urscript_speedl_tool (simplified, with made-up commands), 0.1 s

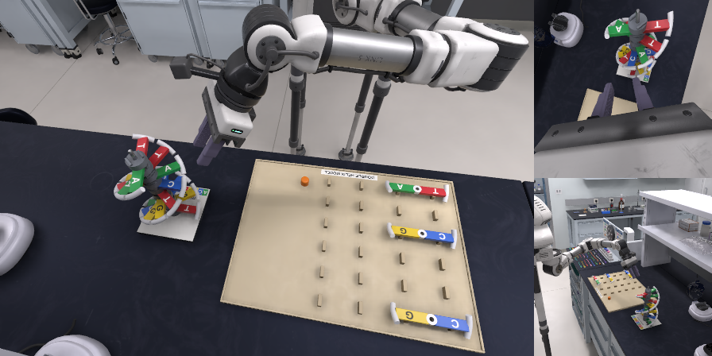R -139 392 313, -57 80 -17, -28 0 96, 34. Base. Camera 668, -5 84 53, 100 6 0

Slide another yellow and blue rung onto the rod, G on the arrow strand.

speedl(in_tool([-0.217, -0.092, -0.045, -0.13, -0.14, 0.17]), a=5)
rq_move(177)
set_base([0.000, 0.000, 0.00])
